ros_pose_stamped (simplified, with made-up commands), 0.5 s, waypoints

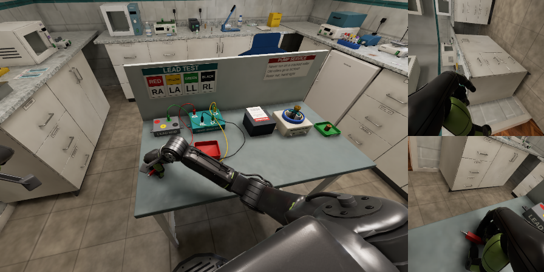R 490 6 -4, -7 18 -98, 90 43 1, 15, tips 17 26 106, 17 68 108, 7 44 74, -10 40 66, -21 40 59. L 516 375 202, 18 68 -71, -97 25 0, 47, tips 15 -4 123, 15 -89 124, 6 -43 74, -10 -40 66, -22 -39 59. Base. Camera 96 -33 557, 63 -30 -71, -42 -91 0
right_pose: {position: {x: 0.4901, y: 0.0064, z: -0.0041}, orientation: {x: -0.532, y: -0.841, z: -0.056, w: 0.078}}
right_gripper: {position: 0.0146}
right_thumb: {thumb_x: 0.0167, thumb_y: 0.0263, thumb_z: 0.1062}
right_index: {index_x: 0.0171, index_y: 0.0680, index_z: 0.1078}
right_middle: {middle_x: 0.0065, middle_y: 0.0439, middle_z: 0.0742}
right_ring: {ring_x: -0.0096, ring_y: 0.0397, ring_z: 0.0658}
right_little: {little_x: -0.0214, little_y: 0.0395, little_z: 0.0592}
left_pose: {position: {x: 0.5155, y: 0.3749, z: 0.2020}, orientation: {x: -0.565, y: 0.733, z: 0.233, w: 0.300}}
left_gripper: {position: 0.0473}
left_thumb: {thumb_x: 0.0148, thumb_y: -0.0040, thumb_z: 0.1234}
left_index: {index_x: 0.0148, index_y: -0.0891, index_z: 0.1242}
left_middle: {middle_x: 0.0063, middle_y: -0.0434, middle_z: 0.0744}
left_ring: {ring_x: -0.0100, ring_y: -0.0404, ring_z: 0.0657}
left_little: {little_x: -0.0216, little_y: -0.0389, little_z: 0.0591}
base: {forward: 0.0000, left: 0.0000, turn_left: 0.000}

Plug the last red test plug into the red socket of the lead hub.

right_pose: {position: {x: 0.4898, y: 0.0062, z: -0.0069}, orientation: {x: -0.533, y: -0.841, z: -0.055, w: 0.078}}
right_gripper: {position: 0.0066}
right_thumb: {thumb_x: 0.0177, thumb_y: 0.0303, thumb_z: 0.1062}
right_index: {index_x: 0.0179, index_y: 0.0593, index_z: 0.1078}
right_middle: {middle_x: 0.0065, middle_y: 0.0439, middle_z: 0.0744}
right_ring: {ring_x: -0.0097, ring_y: 0.0397, ring_z: 0.0660}
right_little: {little_x: -0.0212, little_y: 0.0395, little_z: 0.0593}
left_pose: {position: {x: 0.5161, y: 0.3749, z: 0.2015}, orientation: {x: -0.565, y: 0.733, z: 0.234, w: 0.300}}
left_gripper: {position: 0.0472}
left_thumb: {thumb_x: 0.0149, thumb_y: -0.0039, thumb_z: 0.1234}
left_index: {index_x: 0.0149, index_y: -0.0892, index_z: 0.1240}
left_middle: {middle_x: 0.0063, middle_y: -0.0434, middle_z: 0.0745}
left_ring: {ring_x: -0.0101, ring_y: -0.0404, ring_z: 0.0656}
left_little: {little_x: -0.0213, little_y: -0.0389, little_z: 0.0591}
base: {forward: 0.0000, left: -0.0002, turn_left: 0.000}
